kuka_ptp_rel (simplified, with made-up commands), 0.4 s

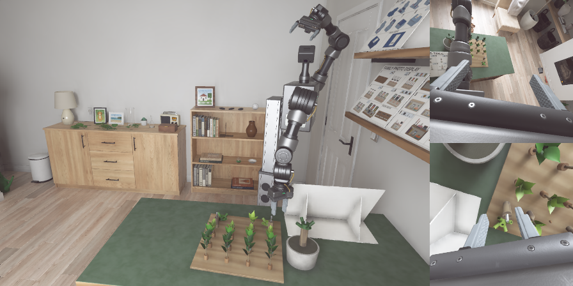R joints -34 106 -69 103 13 4 -42, 72 -661 965, -1 6 -100, -67 -74 -4, 48. L joints 154 -6 -38 77 -58 44 159, 30 -177 1772, -32 -74 -59, -93 13 35, 110. Torso joints 932. Base. Camera 248 -1785 1627, -39 87 -29, 91 41 1

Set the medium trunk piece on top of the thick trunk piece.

R: PTP_REL {A1 -0.43, A2 -9.12, A3 1.60, A4 -0.91, A5 -1.47, A6 -9.60, A7 -10.70}
L: PTP_REL {A1 0.01, A2 -0.15, A3 -0.18, A4 -0.23, A5 0.05, A6 0.06, A7 -0.17}
